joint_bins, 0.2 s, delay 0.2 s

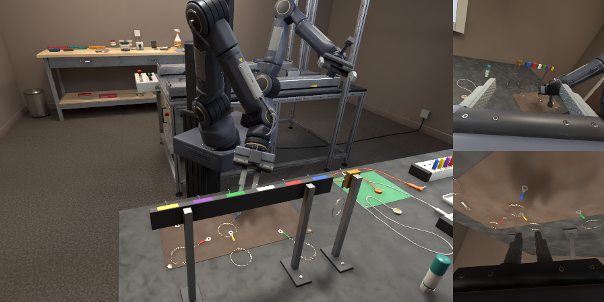R joints 12 17 0 133 -98 53 123, 361 -412 91, 23 -64 -73, 85 50 -18, 20. L joints 2 1 -4 122 79 64 74, 402 74 356, 35 -94 -7, -88 -35 32, 110. Torso joints 524. Camera 671 -926 525, -53 72 -46, 80 60 2

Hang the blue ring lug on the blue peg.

134 136 124 127 124 121 149 47 128 128 128 128 128 128 128 255 128
